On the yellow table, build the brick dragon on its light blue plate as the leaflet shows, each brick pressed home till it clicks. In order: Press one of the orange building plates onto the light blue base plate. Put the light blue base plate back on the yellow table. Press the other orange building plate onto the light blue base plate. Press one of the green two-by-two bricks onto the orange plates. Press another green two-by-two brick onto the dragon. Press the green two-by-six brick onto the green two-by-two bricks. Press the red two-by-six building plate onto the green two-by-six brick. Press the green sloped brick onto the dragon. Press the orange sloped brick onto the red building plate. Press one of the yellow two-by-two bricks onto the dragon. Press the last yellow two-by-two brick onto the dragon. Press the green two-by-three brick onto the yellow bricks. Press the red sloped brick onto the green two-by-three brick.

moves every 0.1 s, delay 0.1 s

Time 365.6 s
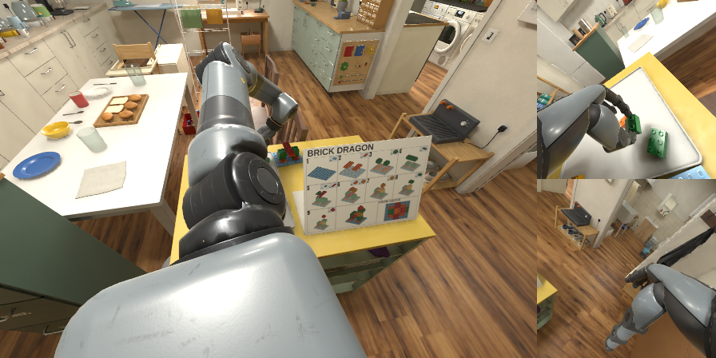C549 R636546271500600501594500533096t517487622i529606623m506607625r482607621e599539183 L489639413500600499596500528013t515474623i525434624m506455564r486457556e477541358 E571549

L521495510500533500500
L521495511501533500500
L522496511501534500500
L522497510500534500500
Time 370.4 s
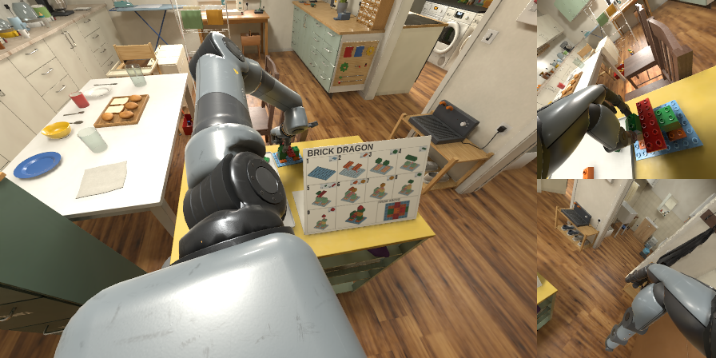C549 R636546271500600501594499533096t517487622i529606623m506607625r482607621e599539184 L513642425501600500550500413013t516474623i525434624m506455564r486457556e475538358 E571549

L499519500t503473491
hold
hold
hold
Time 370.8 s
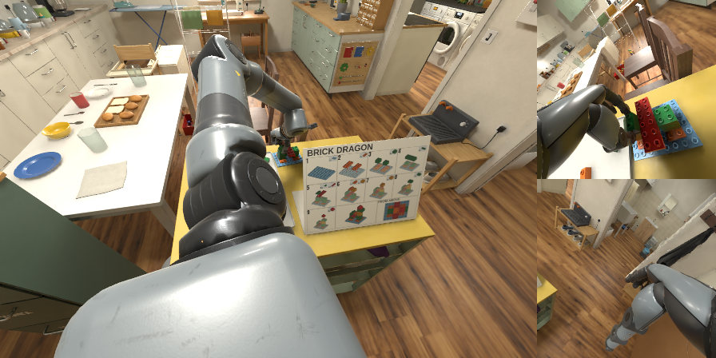C549 R636546271500600501594499533096t517487622i529606623m506607625r482607621e599539185 L513644426501600501550500413013t514474623i525434624m506455564r486457556e476539359 E571549

L499505500499500500500
L500497500500500501500
L500497501500500503500
L500497502499499504500
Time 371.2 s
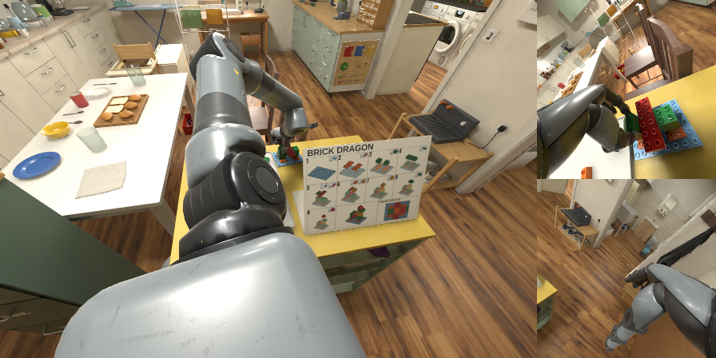C549 R636546271500600501594500533096t517487622i529606623m506607625r482607621e599539183 L513643424500600501550501413013t512474623i525434624m506455564r486457556e475538357 E571549

hold
hold
hold
Lt508473491i498526490
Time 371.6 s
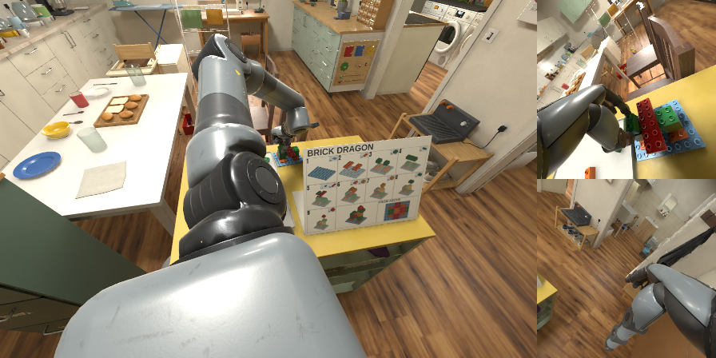C549 R636546271500600501594500533096t517487622i529606623m506607625r482607621e599539184 L513642425497600500551502414013t512474623i525434624m506455564r486457556e476538358 E571549

hold
hold
L498492499
L494485498
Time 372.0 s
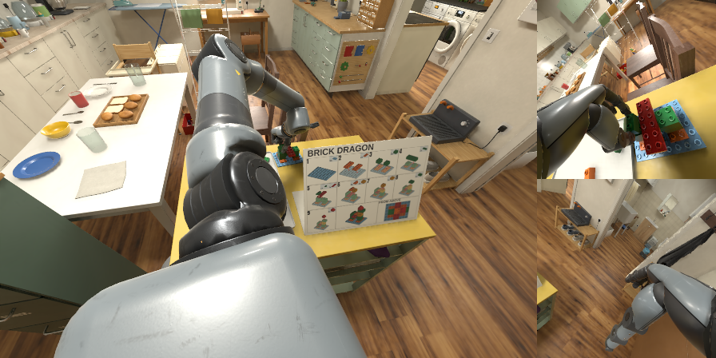C549 R636546271500600501594500533096t517487622i529606623m506607625r482607621e599539183 L513642425497600500551501414013t512474623i525434625m506455564r486457556e476538357 E571549

L481487494
L466494490
L454501487
L449505485500500499500
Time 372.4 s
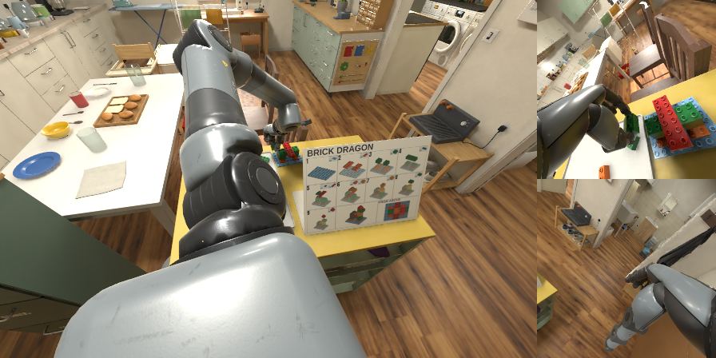C549 R636546271500600501594500533096t517487622i529606623m506607625r482607621e599539183 L502638422497600500550502414013t512474623i525434625m506455564r486457556e470533355 E571549

L447508484t509473491i498526489
L447510484499500499500
L447512484e485490490
L447513484499500499500
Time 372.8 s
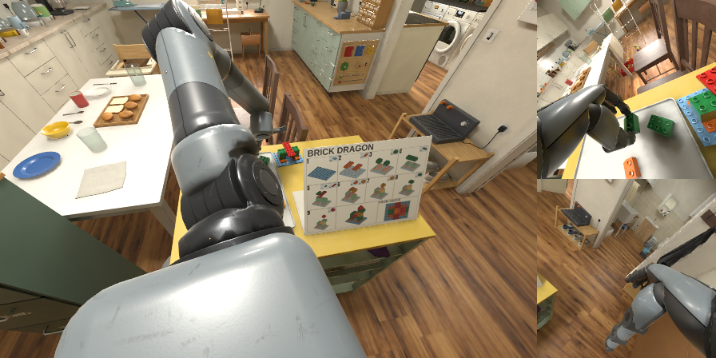C549 R636546271500600501594500533096t517487622i529606623m506607625r482607621e599539183 L480642415498600500550501414013t514474623i525434625m506455564r486457556e462525350 E571549

L451514484
L452515486
L463518489500500499500
L474520492
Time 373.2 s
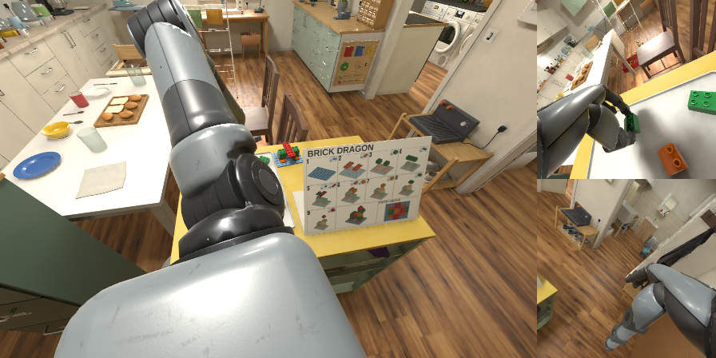C549 R636546271500600501594500533096t517487622i529606623m506607625r482607621e599539183 L459649409499600500550500414013t514474623i525434625m506455564r486457556e459524348 E571549

L486519496
L496515499
L499509499
L500502500500499500500
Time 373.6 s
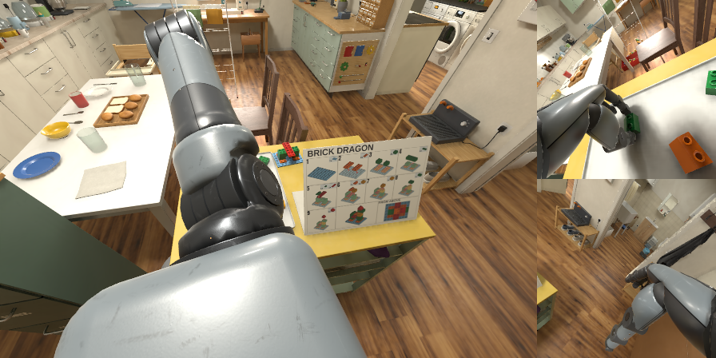C549 R636546271500600501594500533096t517487622i529606623m506607625r482607621e599539183 L454656407500600500550500413013t514474623i525434625m506455564r486457556e461528350 E571549

hold
L500500500
Lt505479494i498520493
Lt502493498i499507498
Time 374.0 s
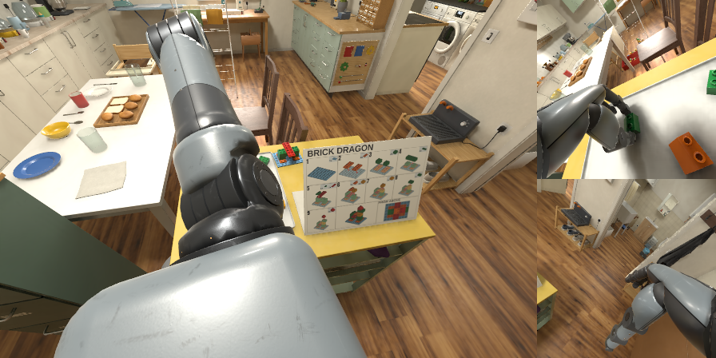C549 R636546271500600501594500533096t517487622i529606623m506607625r482607621e599539183 L454656407500600500551500414013t514474623i525434625m506455564r486457556e462529351 E571549

Lt500501500i500499500
Lt500501500i500499500
Lt500502500i500498500
Li500498500
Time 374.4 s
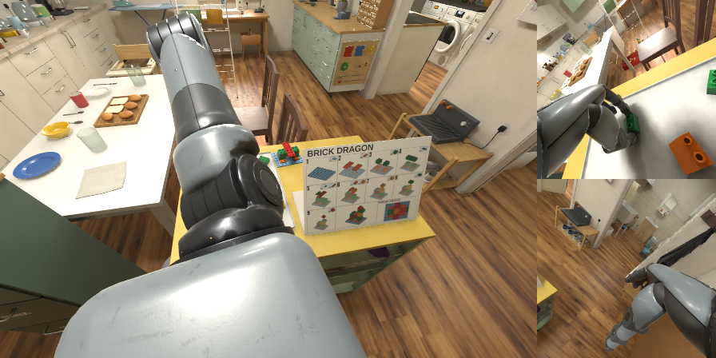C549 R636546271500600501594500533096t517487622i529606623m506607625r482607621e599539183 L454656407500600500551500414017t513476623i525432625m506455564r486457556e462529351 E571549

Lt501506500i500495500m500500502r500501502
Lt502507500i501493500m500501505r500501505
Lt503505500i501493500m500502507r500501505
Li500495500m500501507r500501505
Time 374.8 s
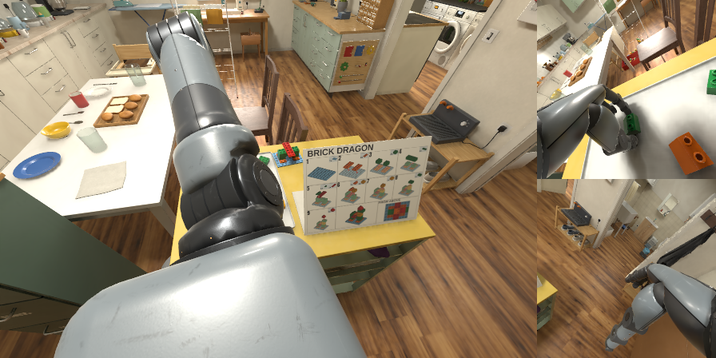C549 R636546271500600501594500533096t517487622i529606623m506607625r482607621e599539183 L454656407500600500551500414025t515482623i526426625m506456567r487458559e462529351 E571549

Lm500500506r500501505
L500497499i500501500r500501505
L500493499
L500489500m500500501
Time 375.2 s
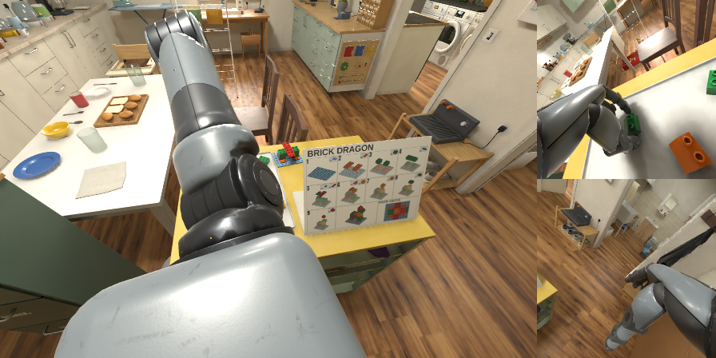C549 R636546271500600501594500533096t517487622i529606623m506607625r482607621e599539183 L454656407500600500551500414027t516483623i526423625m506456574r487459565e462528351 E571549

L500486500
L500486500
L500488500
L500493500
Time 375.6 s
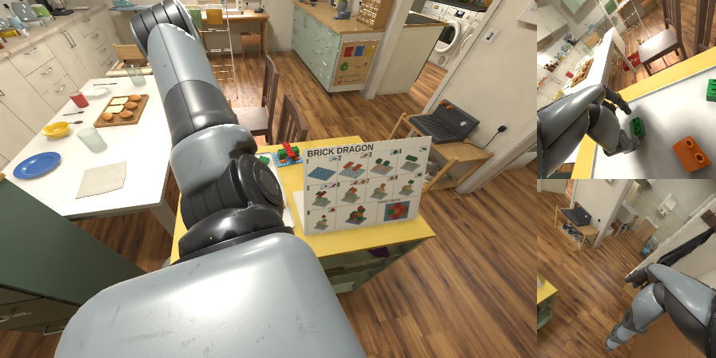C549 R636546271500600501594500533096t517487622i529606623m506607625r482607621e599539183 L454650407500600500551500414026t516483623i526424625m506456575r487459566e459524348 E571549

hold
L500500500
hold
L500499500
L500497500
L500495499500501500500
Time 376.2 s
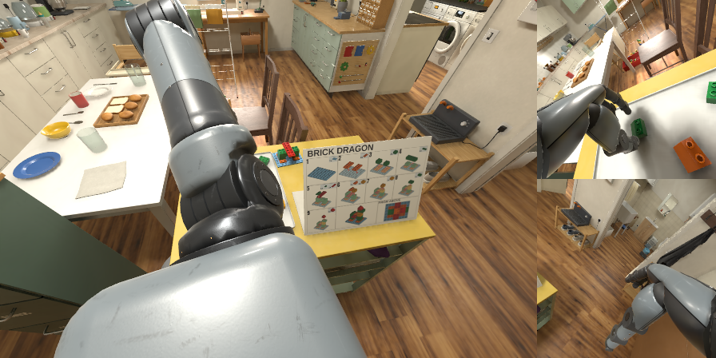C549 R636546271500600501594500533096t517487622i529606623m506607625r482607621e599539183 L454649407500600500551500414026t516483623i526424625m506456575r487459566e458523347 E571549

L500496499
hold
L500501500
hold
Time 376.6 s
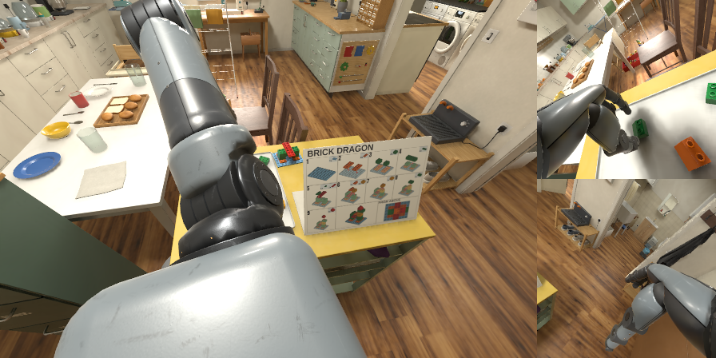C549 R636546271500600501594500533096t517487622i529606623m506607625r482607621e599539183 L454647407500600500550500413026t516483623i526424625m506456575r487459566e458522346 E571549

hold
hold
L500503500501500500500
L500506500
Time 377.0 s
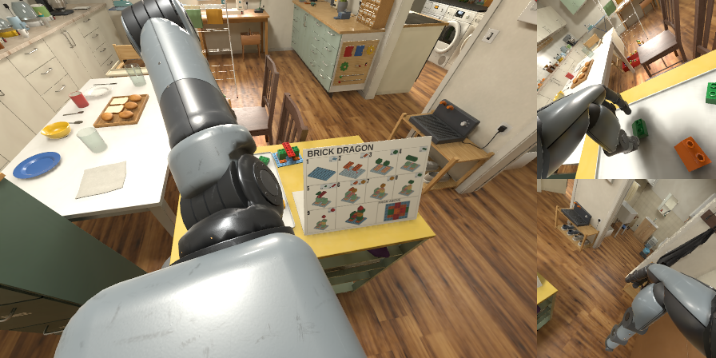C549 R636546271500600501594500533096t517487622i529606623m506607625r482607621e599539183 L454648407500600499550500413026t516483623i526424625m506456575r487459566e458522346 E571549

L500510500
L500513500
L500513499
L500510500
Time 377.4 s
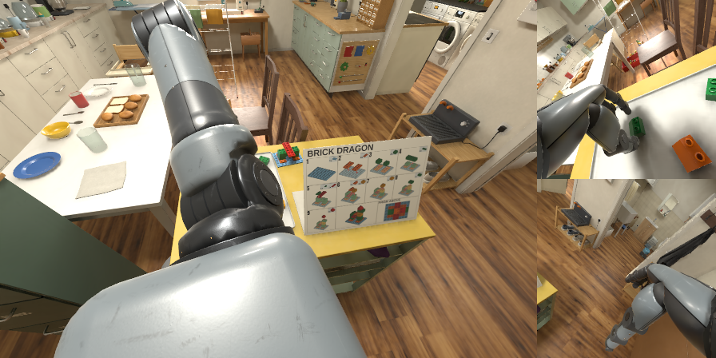C549 R636546271500600501594500533096t517487622i529606623m506607625r482607621e599539183 L454652407500600500550500413026t516483623i526424625m506456575r487459566e460525349 E571549

L500506500
L500503499
hold
hold
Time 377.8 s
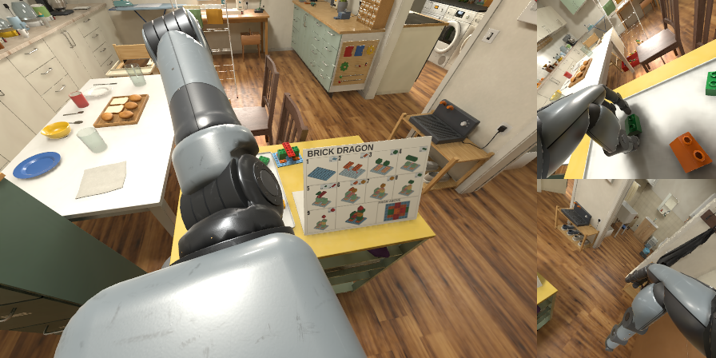C549 R636546271500600501594500533096t517487622i529606623m506607625r482607621e599539183 L454655407500600500550500413026t516483623i526424625m506456575r487459566e461528350 E571549

hold
Lt500495500i499505500
Lt500489500i499511500
Li499511500
Lt500490501i499511500
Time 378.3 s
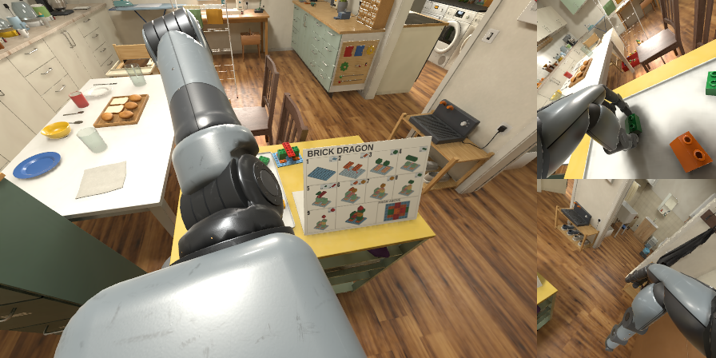C549 R636546271500600501594500533096t517487622i529606623m506607625r482607621e599539183 L454655407500600500550500413017t516477623i525431625m506456575r487459566e461528350 E571549

Lt501498500i500505499
Lt502487497i499514495m500500497r500500498
Lt503476492i498524490r500500497
Lt504473490i498525489m500500497
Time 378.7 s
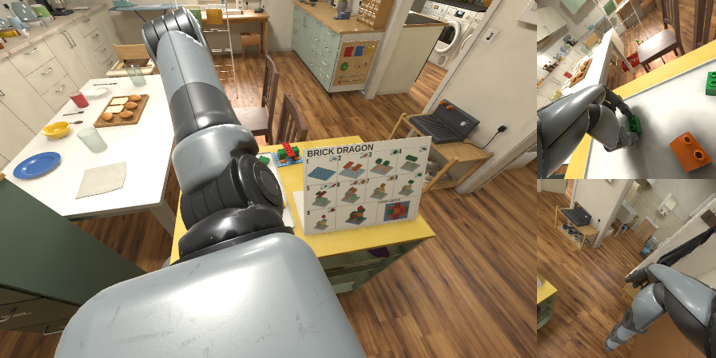C549 R636546271500600501594500533096t517487622i529606623m506607625r482607621e599539183 L454655407500600500550500413014t516476624i525434625m506456573r487459565e461527350 E571549

L501496500t505471490i498528489m500500497r500500497
L502488501i498528488m500500497r500500497
L510483503m500500497
L522481506m500500497r500500497
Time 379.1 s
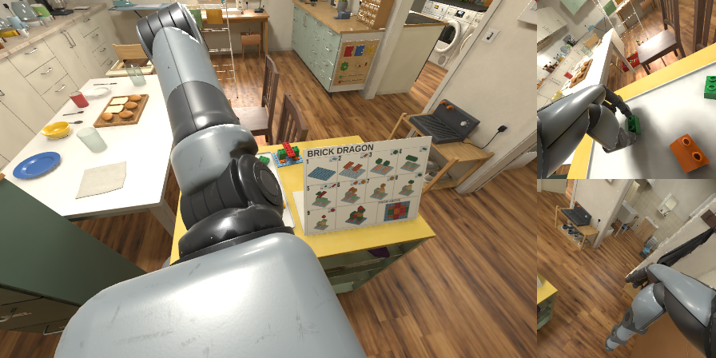C549 R636546271500600501594500533096t517487622i529606623m506607625r482607621e599539183 L455652407500600500550500413013t514474623i525434625m506456569r487459561e460526349 E571549

L534481510500499500500
L543482513m500500497r500499497
L549485515
L551486515500499500500
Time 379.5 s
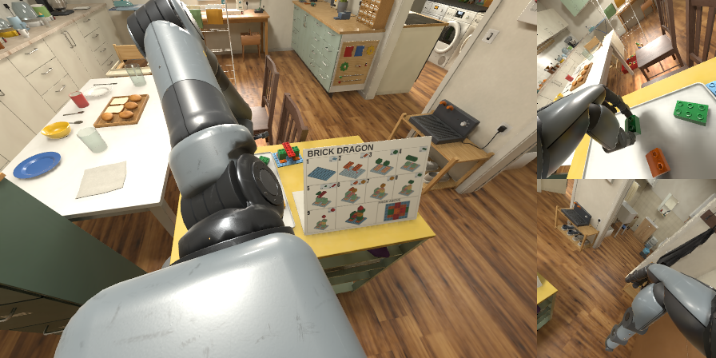C549 R636546271500600501594500533096t517487622i529606623m506607625r482607621e599539183 L470644412500600500551500414013t514474623i525434625m506456566r487459558e459523347 E571549

L551487515t508472490m500499498r500499499
L551488515
L551490515500499500500
L549492515
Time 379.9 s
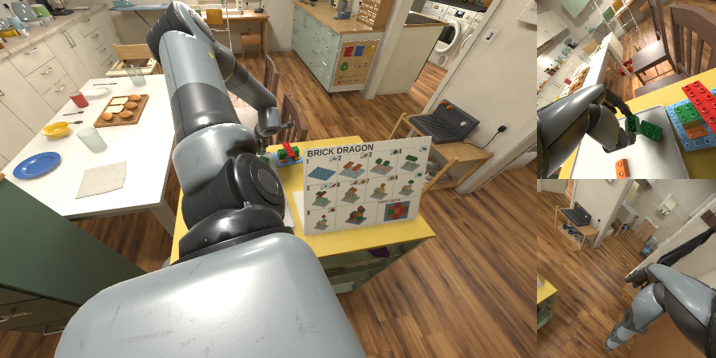C549 R636546271500600501594500533096t517487622i529606623m506607625r482607621e599539183 L492638418500600500552500415013t514474623i525434625m506455564r486458557e463526351 E571549

L544495513
L537499511
L526504507501499500500
L514509503
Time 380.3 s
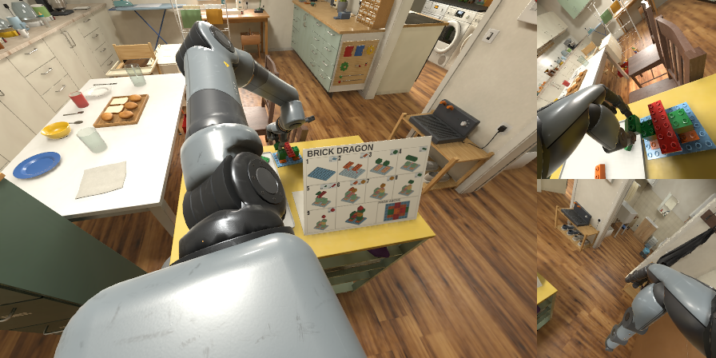C549 R636546271500600501594500533096t517487622i529606623m506607625r482607621e599539183 L510637424500600500553500415013t515474623i525434625m506455564r486458557e471533355 E571549

L505509501
hold
hold
hold
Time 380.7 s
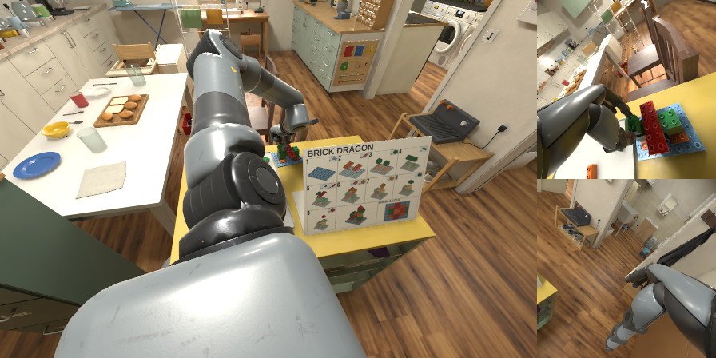C549 R636546271500600501594500533096t517487622i529606623m506607625r482607621e599539183 L513640424500600500553500415013t515474623i525434625m506455564r486458557e474537357 E571549

hold
L500502500500499500500t508472491
L501505500500497500500
L501506500
L500505500e505501501
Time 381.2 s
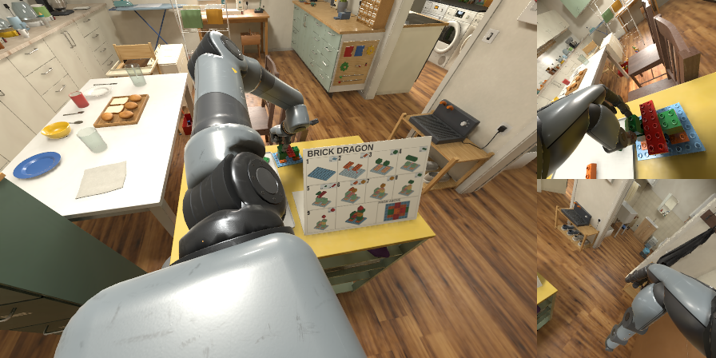C549 R636546271500600501594500533096t517487622i529606623m506607625r482607621e599539183 L513641424500600500555500416014t515474623i525434625m506455564r486458557e475537357 E571549

hold
hold
hold
hold
